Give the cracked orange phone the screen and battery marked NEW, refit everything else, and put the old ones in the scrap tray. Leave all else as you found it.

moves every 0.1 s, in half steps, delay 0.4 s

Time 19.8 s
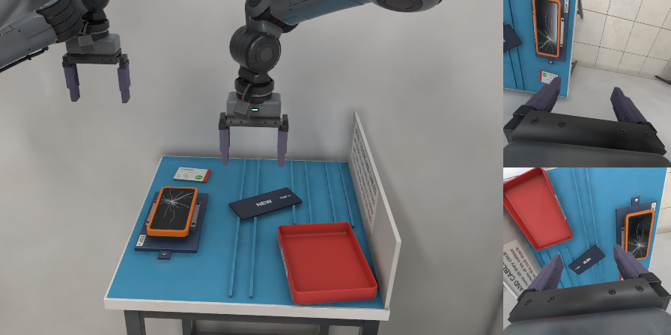C529 R502618469500600500400500503094e547521418 L423602504500600500400500504094e361577446

hold
R500496500 L500496500
R500482500e500482500 L500482500e500482500
R500466500e500466500 L500466500e500464500
R502454501e500456500 L502454501e500456500
R500450500e502452501 L500452500e501458503
R500454500e502454501 L500454500e501460503
R500460500e500460500 L500458500e500460500
R500460500e500460500 L500460500e500460500
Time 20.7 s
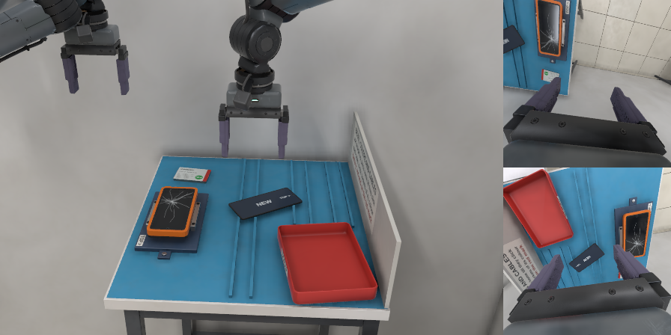C529 R502611469500600500400500503094e547514418 L423595504500600500400500504094e361571446

R500460500e500462500 L500462500e500460500
R500466500e498466499 L500466500e499462497
R500480500e497476498 L500480500e499468495
hold
hold
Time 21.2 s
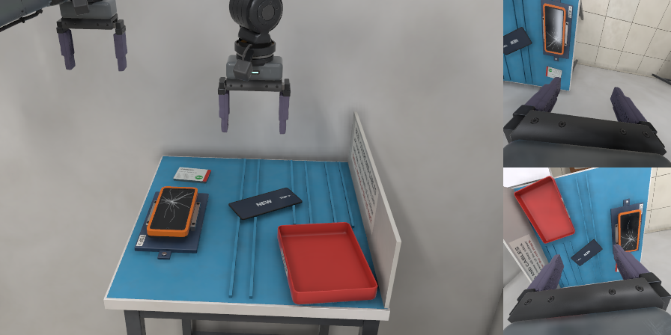C529 R502598469500600500400500503094e548502418 L423582504500600500400500503094e361559447

hold
hold
L500498500
R497500501
R493502503502498501500
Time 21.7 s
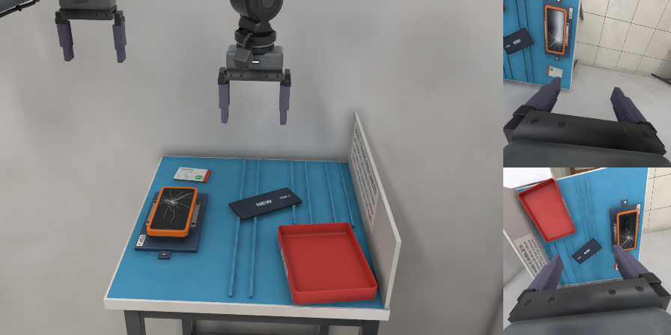C529 R502596469500600500400500503094e547499418 L423580504500600500400500504094e361555446

R485508510505496503500
R476514516506494506500
R466518521509492508500e487538490
R455522529513490510500e483550482
R450526533515490509500e476556481
R448528536518490509500e471560478
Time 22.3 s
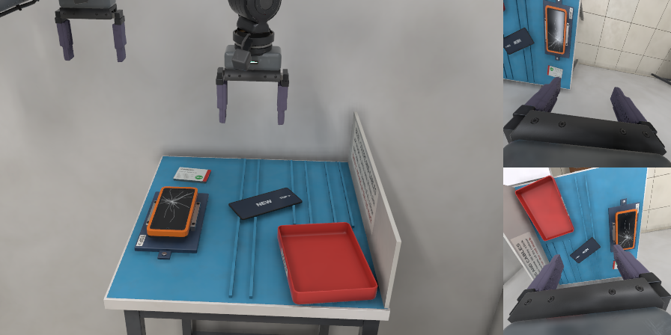C529 R500597470498600502400498501094e546502418 L423580504500600500400500504094e361555446

R445528537518492509500e465566469
R448528536519494507500e456570464
R453530532519496504500e449570457
R461532526518498501500e442568453
R470534519514500499500e434566446
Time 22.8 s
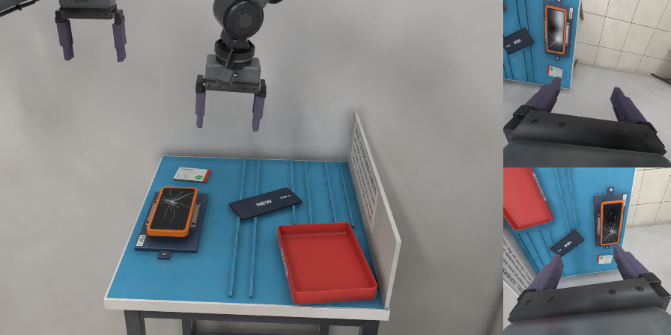C529 R487604479489598515401490491094e539519412 L423580504500600500400500503094e361555446

R479538508509504496500e427562444
R488540497504506493500e421554441
R496544484500508493500e417546440
R503548469495510492500e414536438
R505550454489510491500e414528441
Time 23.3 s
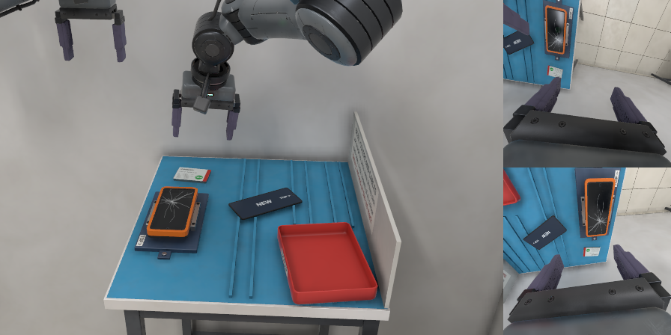C529 R476613486486595529401489488094e522538399 L423580504500600500400500504094e361555446

R505548442485508491500e417520445
R504546435484506492500e421514450
R503542429483506494500e425506454
R501538428480506495500e432502461
R499534432480506498500e442498469
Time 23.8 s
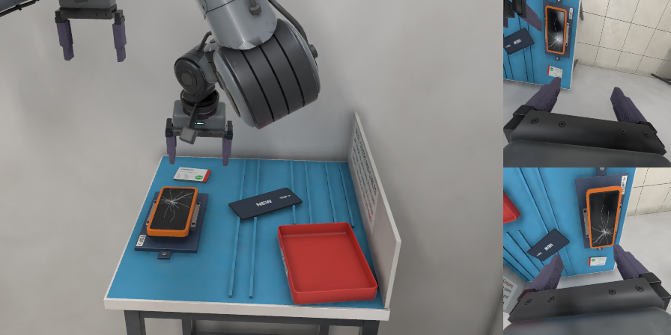C529 R475625480494596526400496495094e503546386 L423580504500600500400500504094e361555446

R495528439482504499500e450498474
R494520447486502501500e460496481
R495514462490502501500e473496486
R499508478494502499500e484498492
R499502490e493500496
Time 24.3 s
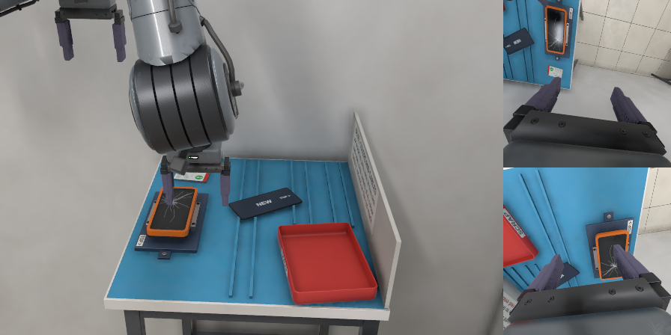C529 R476637459500600507400500502094e480548372 L423580504500600500400500503094e361555446

hold
hold
hold
hold
B505503500
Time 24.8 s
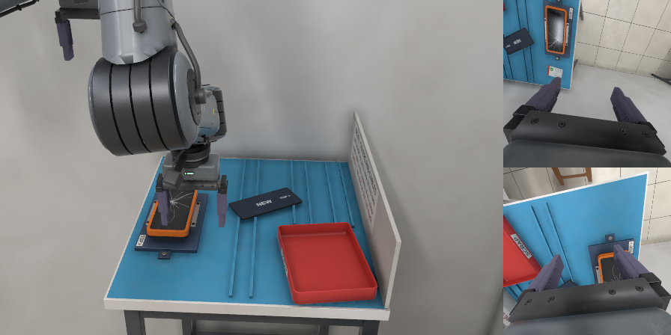C529 R475640451500600500400500503094e475547370 L423580504500600500400500504094e361556446

B517508500
B531515500
B542521500
B547524500
B545523500
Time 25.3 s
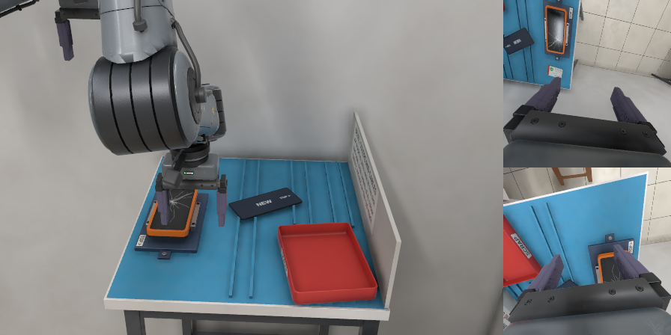C529 R474640452500600500400500503094e475547371 L422580505500600500400500504094e361556447

B539519500
B528514500
B513507500
hold
hold
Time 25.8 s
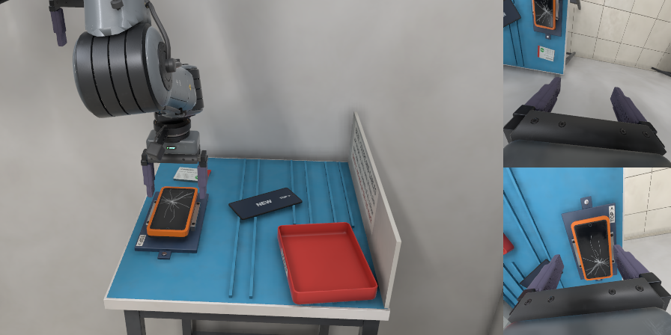C529 R462640479500600500400500503094e463547397 L410580532500600500400500503094e349556473

hold
hold
hold
hold
R499518502
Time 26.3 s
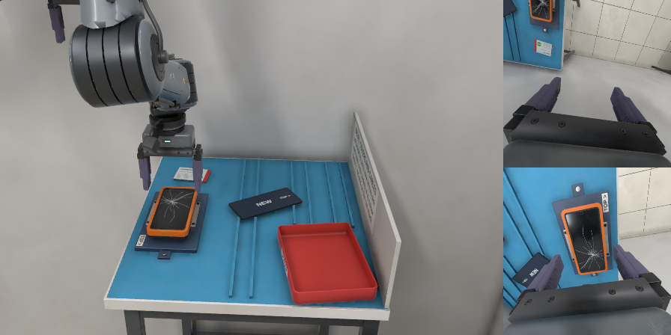C529 R461640481500600500400500503094e461547401 L409580534500600500400500504094e347556477

R499538502
R501550503
R499556502
R499550502
R500538500
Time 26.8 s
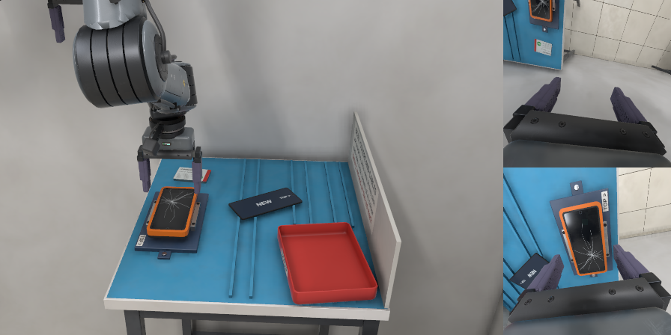C529 R461644482500600500400500503094e464548402 L409580535500600500400500503094e347556477

R500522500
R500510500
hold
hold
R500498500
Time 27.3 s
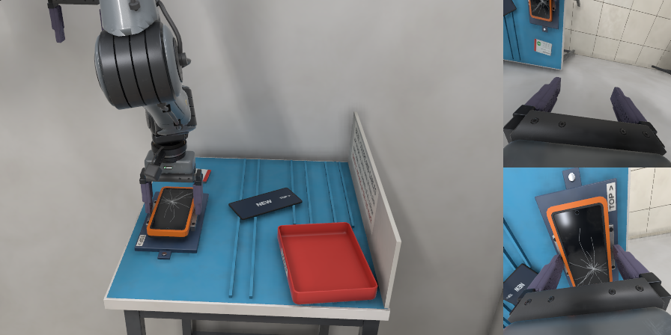C529 R461656482500600500400500503094e466551408 L409580535500600500400500504094e347556477

R500492500500502500479
hold
hold
hold
hold
hold
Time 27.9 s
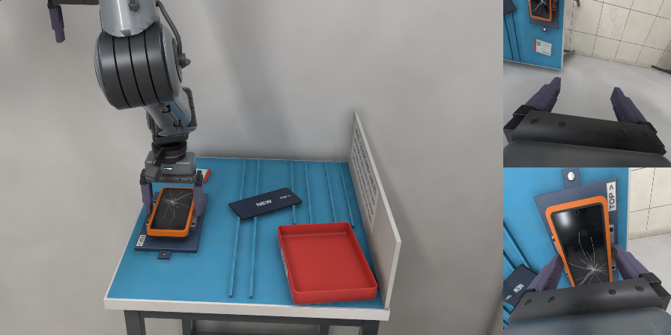C529 R461655482500600500400500504094e466551407 L409580535500600500400500503094e347556477

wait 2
R498492499
R498486499
R500478500
R500474500
R498480499
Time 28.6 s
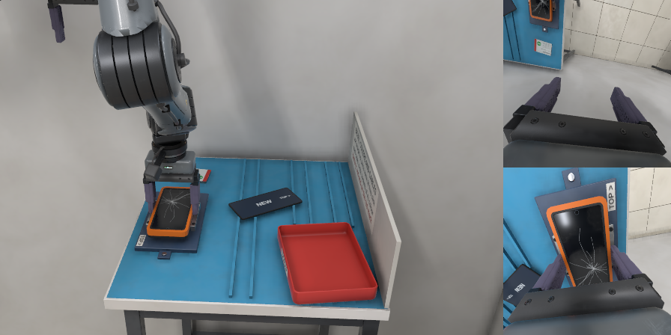C529 R461655482500600500400500504081e466551407 L409580535500600500400500503094e347556477

R500480500
R511484509500508500500
R524492522500520500500
R545498541501536498500
R565500558501552498500
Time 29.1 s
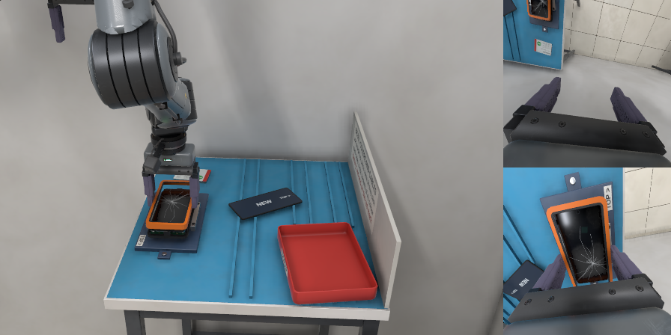C529 R460650482500600500400500504081e465549404 L409580535500600500400500504094e347555477

R576504567500560500500
R575506569500564500500
R578508568500564500500
R578510568498562499500
R580510569499562497500
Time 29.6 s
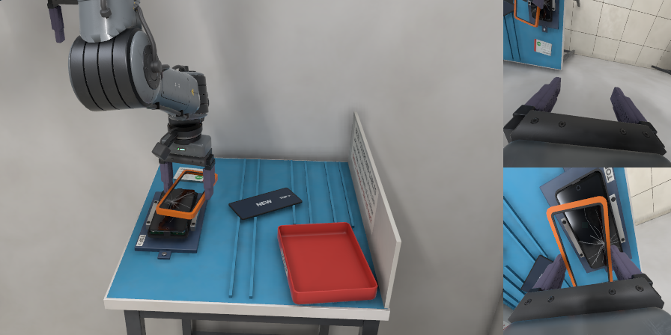C529 R472648493500600501407500536081e454556416 L409580535500600500400500504094e347556477

R580510569501564498500
R578512568501564498500
R576512567501562498500
R574512563501558498500
R566514557500552500500
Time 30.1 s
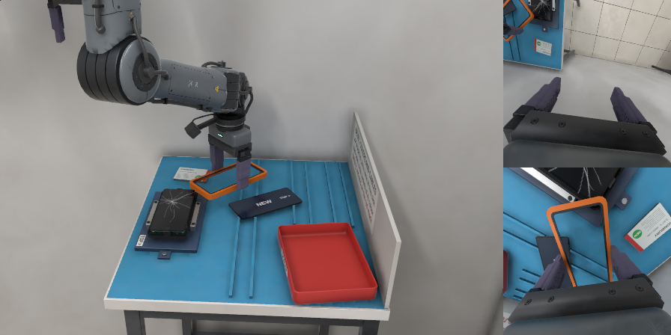C529 R494651512500600500445500583081e455561441 L409580535500600500400500503094e347556477

R547514542500538500500
R527514526501522498500
R512518507501510498500
R503518499
R500512500500500500500
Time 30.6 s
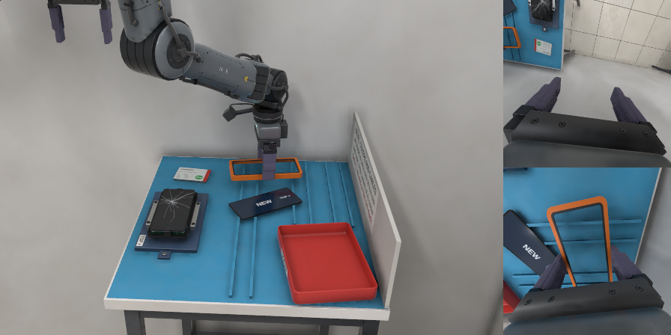C529 R513655529500600500497500600081e466558466 L409580535500600500400500503094e347556477

R499506502
hold
R500502500
hold
hold
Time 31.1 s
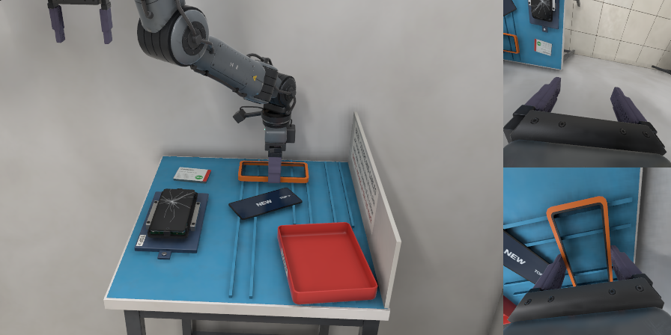C529 R516659531501600500504500600081e468557470 L409580535500600500400500504094e347556477

R500500500500500500513
R501500498
hold
hold
hold
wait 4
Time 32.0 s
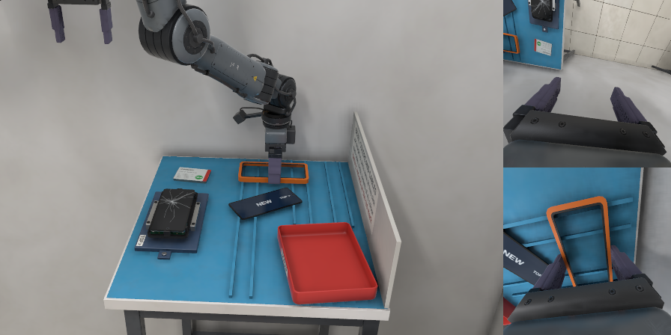C529 R516659531501600500504500600081e468557470 L409580535500600500400500503094e347556477

hold
R500484500
R498470499500498500500
R487470490500492500500
R473478479499482502487
R454486460499462502500
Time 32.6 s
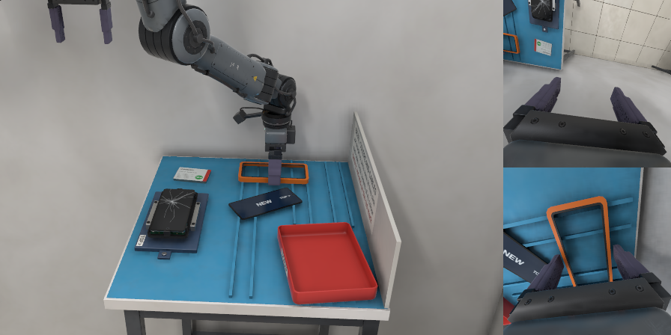C529 R516659531500600500504500600094e468557470 L409580535500600500400500503094e347556477

R436490443500446500500
R425494431500440500500
R421494429500438500500
R422496432500436500500e478496402
R420498431500436500500
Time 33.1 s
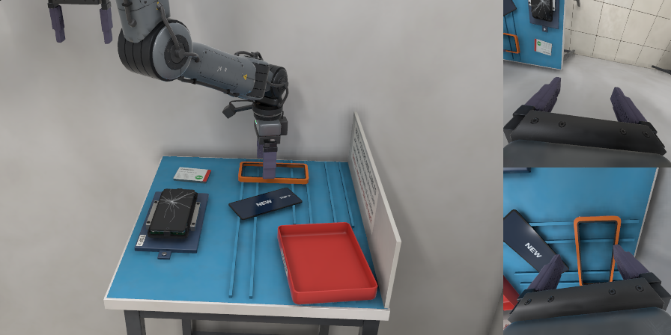C529 R506652523500600500477500597093e459561454 L409580535500600500400500503094e347556477

R423498430499436502500
R423498430499436502500
R422498432500436500500
R423498430500436500500
R429500436499440502500
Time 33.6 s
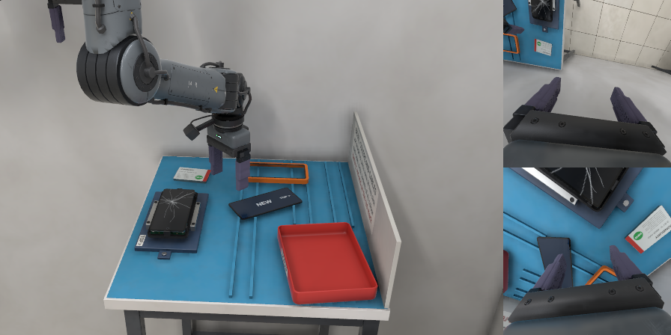C529 R485650503501600500425500566081e453559427 L409580535500600500400500504094e347555477

R438502444499448502500
R454504460500464500500
R472508473500478500500
R487512490
R498514499500498500500
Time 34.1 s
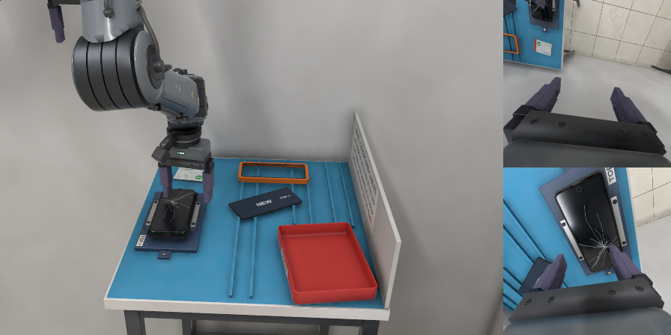C529 R465650485501600500401501514081e462551407 L409580535500600500400500504094e347556477

R499512502
R500508500
R500504500
hold
hold
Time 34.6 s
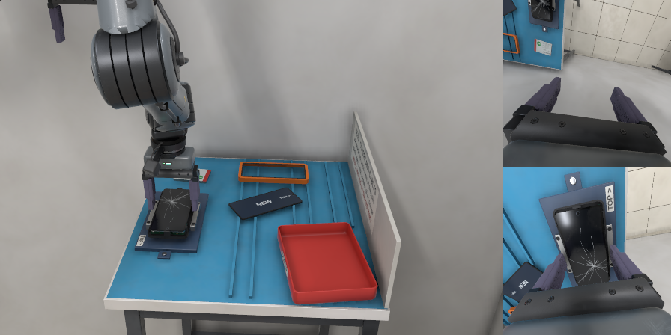C529 R461653482501600500400501504081e466550406 L409580535500600500400500504094e347556477

R500500500500500500485
hold
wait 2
R500500500500500500495
hold
hold
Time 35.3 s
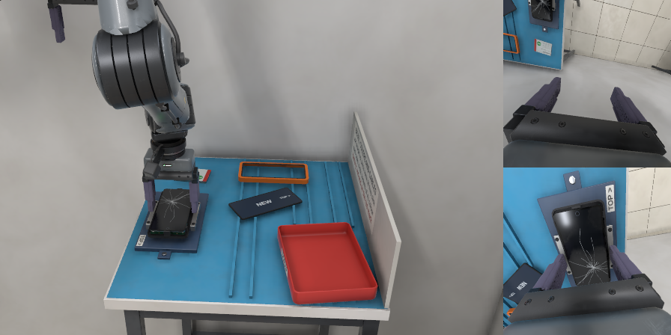C529 R461654482501600500400501504074e466550406 L409580535500600500400500504094e347556477

R500496500
R501492498501500503500
R501484498
R503478499500500500500
R512480496
R528486489500498500500
R553494474500496500500
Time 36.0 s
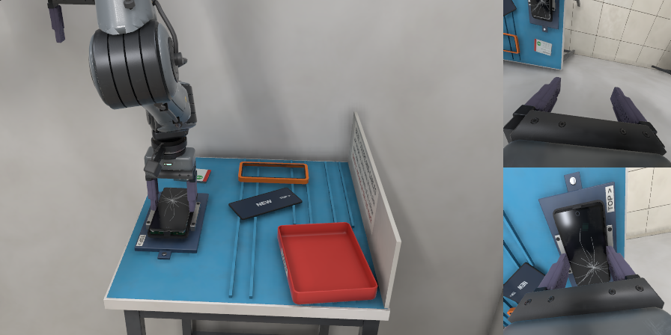C529 R461652482500600500400499504069e465550405 L409580535500600500400500503094e347556477

R577496465500496500500
R590498459500496500500
R591500457498496499500
R591502457498494499500
R591502457500494500500
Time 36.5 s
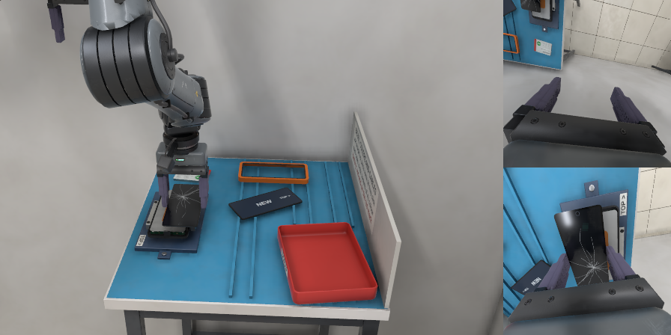C529 R472648477500600500400500501069e465547401 L409580535500600500400500503094e347556477

R591500457500496500500
R591500457501496498500
R593500458501494498500
R593500458
R593500458498496499500
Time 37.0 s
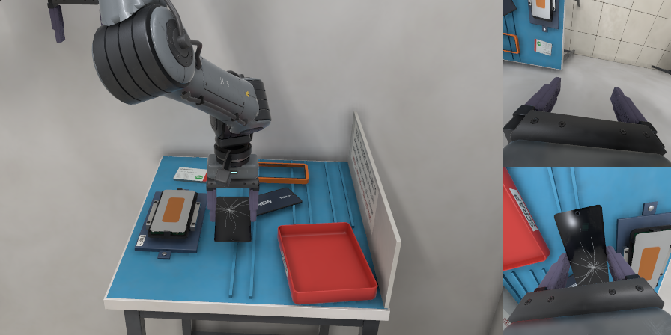C529 R498649465500600500400500497069e472544399 L409580535500600500400500504094e347556477

R590502459498494499500
R585504460
R576508464500496500500
R554514477501496498500
R533520487
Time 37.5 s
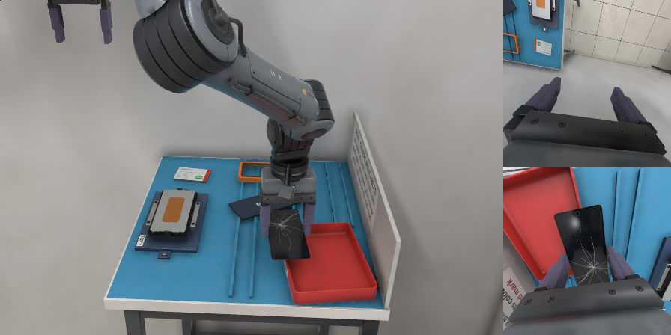C529 R523649453501600500400501492069e485540400 L409580535500600500400500504094e347556477

R511532493
R504538498
R500534500
R500524500
R500514500
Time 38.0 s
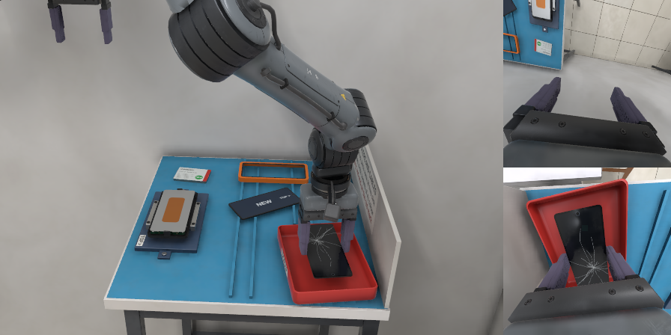C529 R536654447501600501401501489069e492539405 L409580535500600500400500503094e347556477

R500508500
hold
R500502500
hold
hold
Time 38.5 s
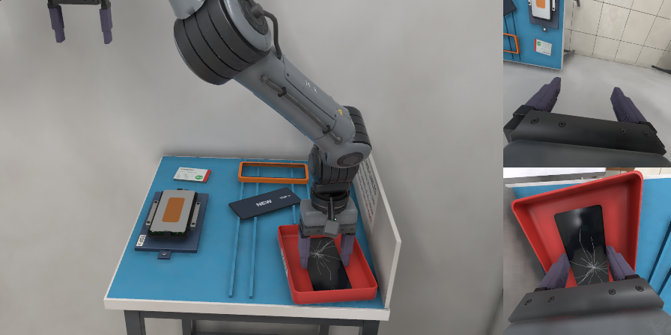C529 R537660447501600501401502490069e492541409 L409580535500600500400500504094e347555477

R500500500500500500512
hold
hold
hold
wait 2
R498488499
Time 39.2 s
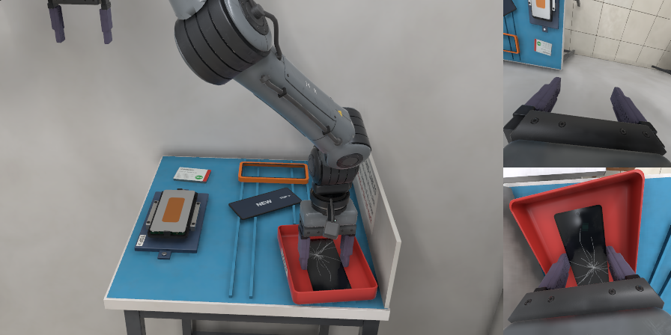C529 R537661447501600500401501490072e492541409 L409580535500600500400500503094e347556477

R498474499499498502500
R499464497
R499460502
R487468506500502500500
R471476513
R446486523500502500500
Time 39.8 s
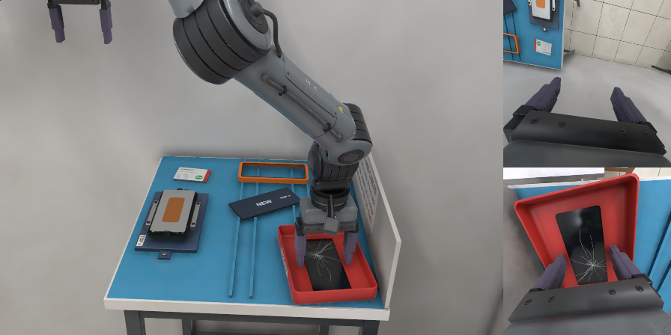C529 R536657447501600500401501489081e492539406 L409580535500600500400500503094e347556477

R424492536500504500500
R410498541502506501500
R409500543502506501500
R409500543500504500500
R408502544499504502500e452520501
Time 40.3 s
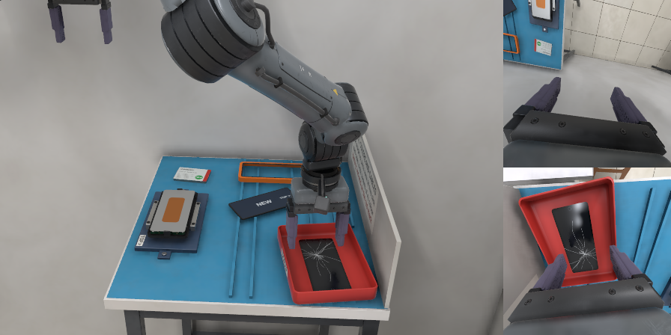C529 R528650451501600500400501490081e486539400 L409580535500600500400500504094e347556477

R409504543499506502500
R409502543500506500500
R409502543500504500500
R409502543502504501500
R409502543502506501500
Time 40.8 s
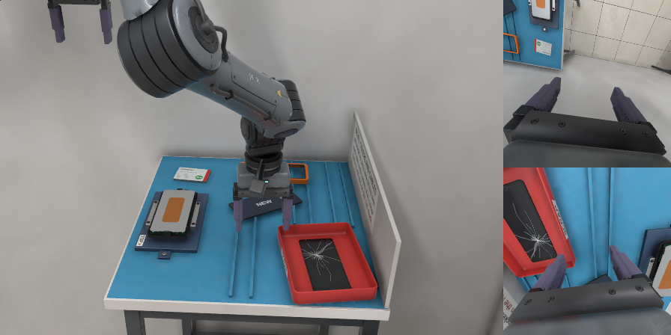C529 R502650463500600500400500496081e473544399 L409580535500600500400500504094e347555477

R410502541500506500500
R415502540500504500500
R424502536500504500500
R447506526
R469510516
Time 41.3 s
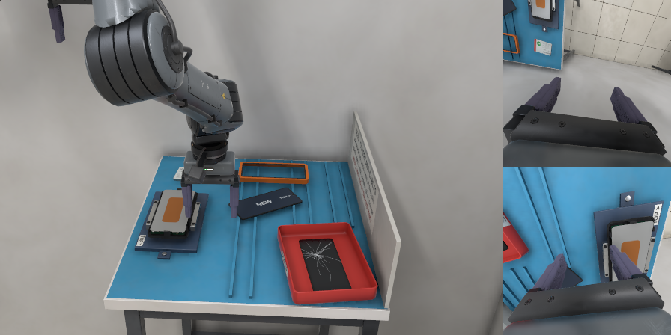C529 R476650474500600500400500501081e465547401 L409580535500600500400500504094e347555477

R488514504
R497518501
R500514500
R500508500
hold
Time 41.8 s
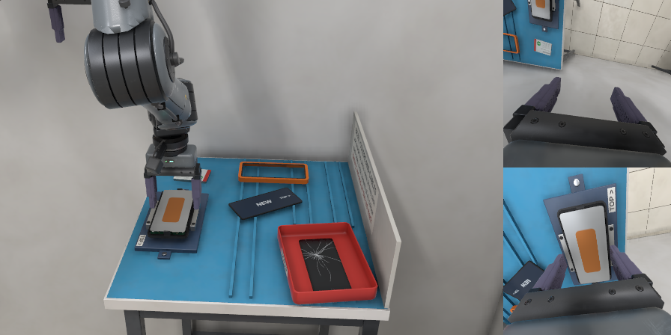C529 R461652482500600500400500503081e465550405 L409580535500600500400500504094e347555477

hold
R500500500500502500486
hold
hold
hold
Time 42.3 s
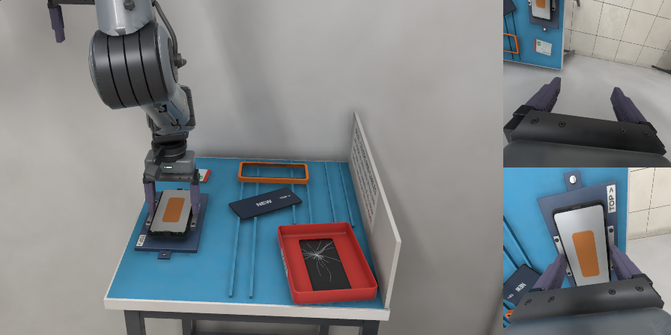C529 R461655482500600500400500503081e465550406 L409580535500600500400500503094e347555477

hold
hold
hold
R500500500500500500496
hold
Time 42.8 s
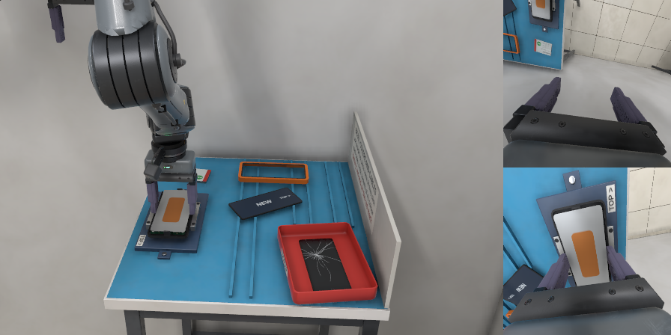C529 R461655482500600500400500504070e465550406 L409580535500600500400500504094e347555477

hold
R500496500
R499490502
R500484500
R501480498
R510482492
R524488484
R546494467
R565500451
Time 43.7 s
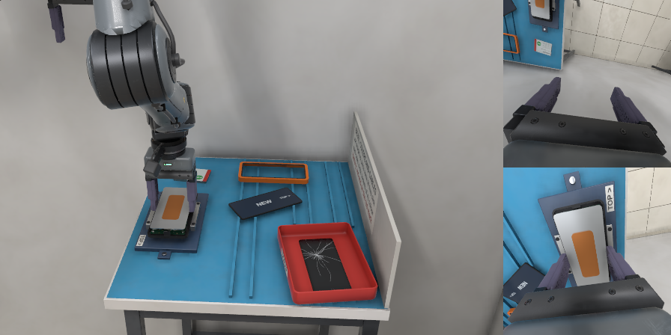C529 R461652482500600500400500504069e464550405 L409580535500600500400500503094e347555477

R575506442
R577510439
R577514439
R577516442
R573520446
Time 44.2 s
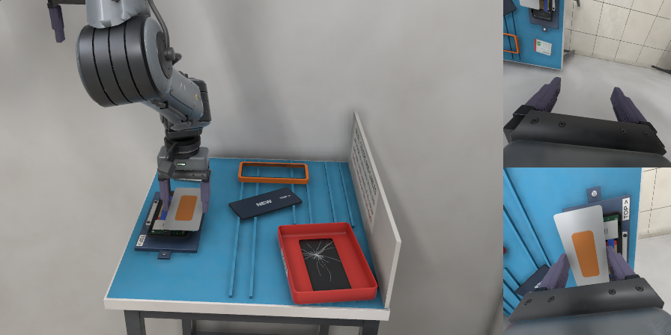C529 R472650473500600500400500504069e464545398 L409580535500600500400500504094e347555477

R564520452
R545522464
R527522479
R511520493
R504516498
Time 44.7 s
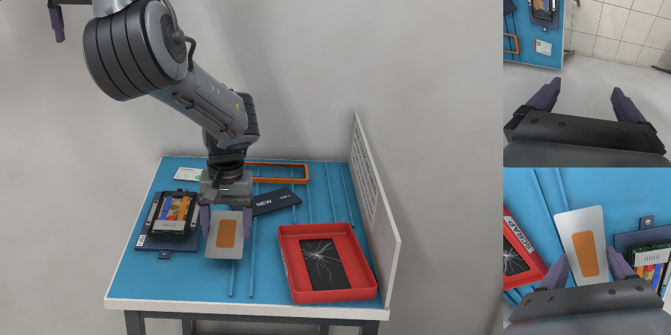C529 R493655457500600500400500504069e471542395 L409580535500600500400500504094e347555477

R500512500
R499508502
hold
hold
hold
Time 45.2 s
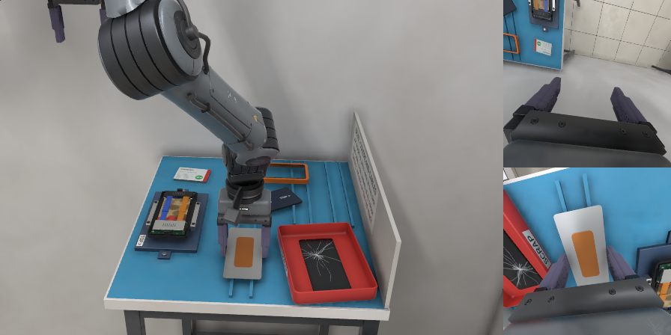C529 R499660453500600500400500504069e472542397 L409580535500600500400500504094e347555477

R500500500500500500512
hold
hold
hold
hold
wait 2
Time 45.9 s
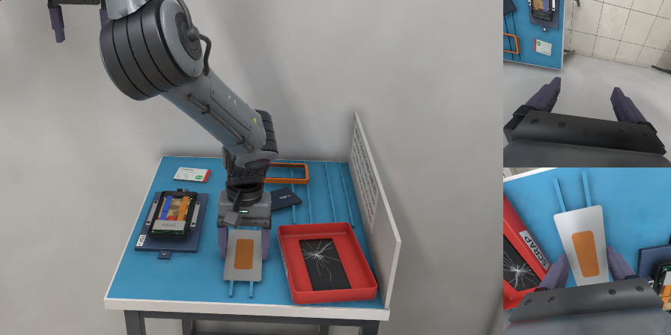C529 R499661453500600500400500504075e473543397 L409580535500600500400500503094e347555477

hold
R500488500
R498476499500500500490
R489472503
R477474512
R454478521
R435480531
R423484535
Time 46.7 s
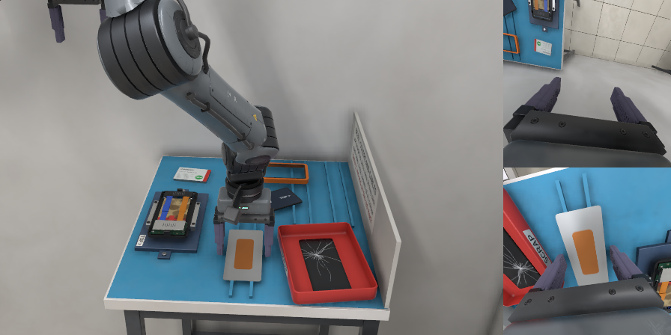C529 R498657453500600500400500504081e472541395 L409580535500600500400500504094e347555477

R422486537
R423490538
R423494538
R427498535
R435500531
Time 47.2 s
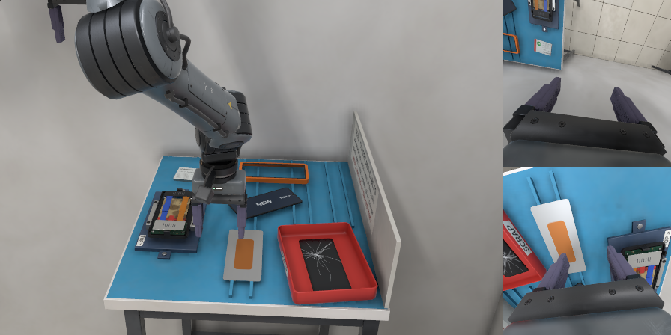C529 R482651460500600500400500504071e465541393 L409580535500600500400500503094e347555477

R454506521
R474510512
R489516507
R496520502
R500516500
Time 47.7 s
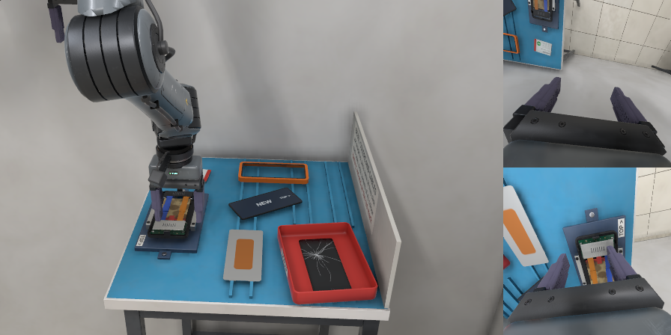C529 R463650470500600500400500504071e463544396 L409580535500600500400500504094e347555477

R500508500
R500504500
hold
hold
R500500500500498500482
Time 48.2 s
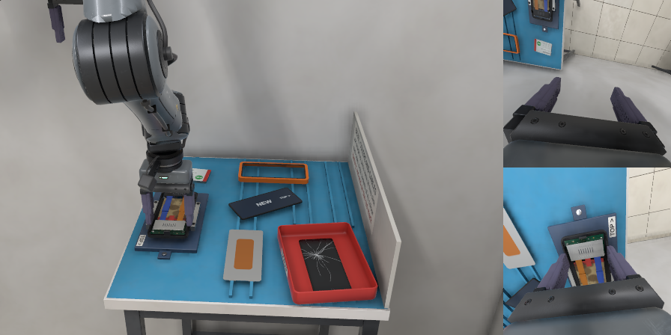C529 R460655471500600500400500504071e463546399 L409580535500600500400500504094e347555477

hold
hold
hold
hold
hold
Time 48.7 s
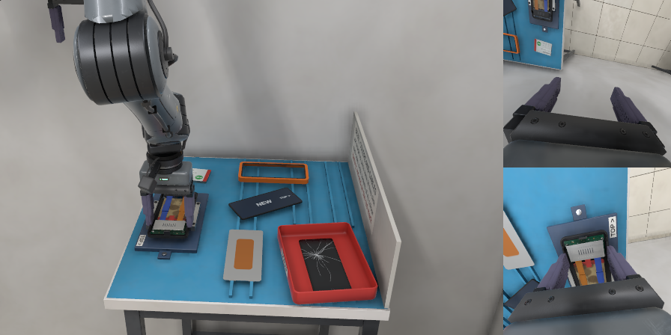C529 R460655471500600500400500503071e463546399 L409580535500600500400500503094e347555477

hold
R500498500500500500490
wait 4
R501498498
hold
hold
R501492498
R501484498
R501478498
R498478499
R502484489
